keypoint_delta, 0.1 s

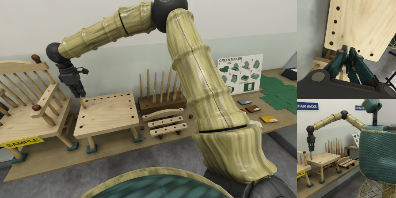R -394 421 498, -2 100 0, 24 1 -97, 9. Base. Head -24 43. Camera 779, 0 68 73, 100 0 0

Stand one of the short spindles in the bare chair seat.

R496501499502501518511500483 B500500500 E500500
